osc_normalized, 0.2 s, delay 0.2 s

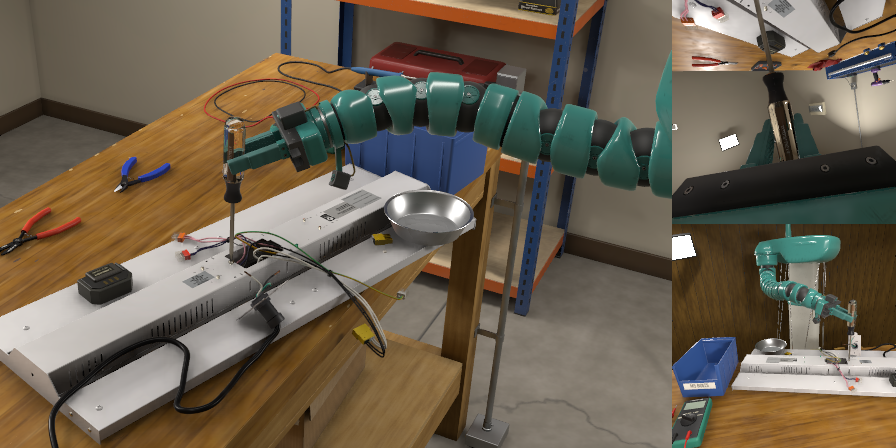R 564 589 222, 5 95 -29, -100 5 -2, 25. Camera -632 849 808, 82 -29 -49, -31 -95 3

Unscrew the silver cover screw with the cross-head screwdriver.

[0.000, -0.005, 0.002, 0.006, -0.006, 0.026, 0.99]
